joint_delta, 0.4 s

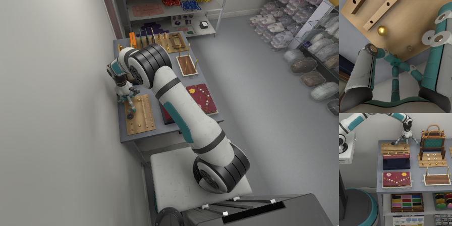R joints -30 56 76 0 48 -61, 618 323 29, 0 0 -100, -1 100 0, 20, tips 0 -18 133, 109 -35 132, 10 14 133, -11 15 132, -106 -35 135. Torso joints 755. Base. Head -12 60. Camera 9 176 824, 49 -10 -87, -21 -98 0

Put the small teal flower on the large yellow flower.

R533402583499515510498t500500499i500500500m500499500r500499500l495499496 B500500500
